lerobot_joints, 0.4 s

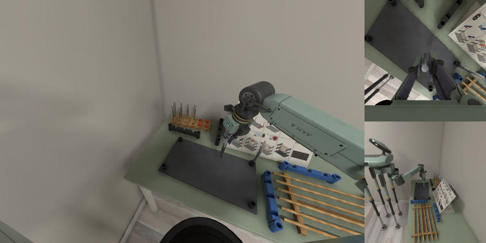R joints 73 105 -73 121 -72 85 14, 648 -29 219, 17 13 -98, 62 -79 0, 15. Torso joints 605. Base. Camera 236 29 625, 72 26 -64, 34 -94 0
{"j1.pos": 72.9, "j2.pos": 104.6, "j3.pos": -72.6, "j4.pos": 121.2, "j5.pos": -71.6, "j6.pos": 84.6, "j7.pos": 13.5, "grip.pos": 12, "t1.pos": 604.9, "forward.pos": 0.0, "left.pos": 0.0, "turn_left.pos": 0.0}

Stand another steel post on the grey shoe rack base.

{"j1.pos": 90.7, "j2.pos": 101.0, "j3.pos": -68.0, "j4.pos": 128.8, "j5.pos": -67.8, "j6.pos": 87.6, "j7.pos": 3.0, "grip.pos": 0, "t1.pos": 603.8, "forward.pos": -0.1, "left.pos": 0.0, "turn_left.pos": 0.0}
